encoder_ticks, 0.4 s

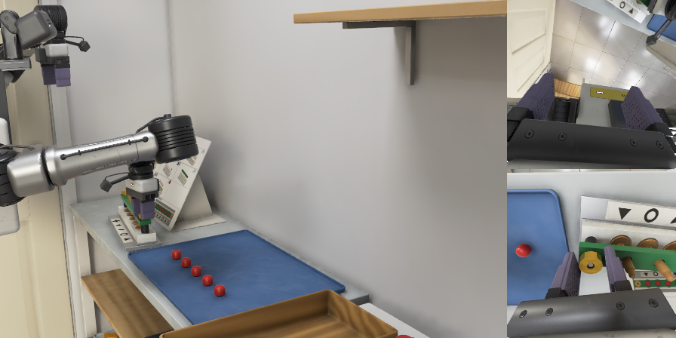R joints 101 29 -108 115 94 -75 -97, 441 -77 101, 0 0 -100, -2 100 0, 36. L joints 132 38 -78 112 138 -109 86, 309 140 468, 0 0 -100, 0 -100 0, 94. Torso joints 291. Base. Camera -292 -1592 596, 58 78 -22, 80 -60 -3
3200,2374,823,3354,3120,1198,942,36,3552,2478,1163,3322,3615,812,3030,94,291,0,0,2048

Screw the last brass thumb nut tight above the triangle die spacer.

3192,2375,833,3353,3115,1187,356,36,3552,2478,1163,3322,3615,813,3030,94,291,0,0,2048
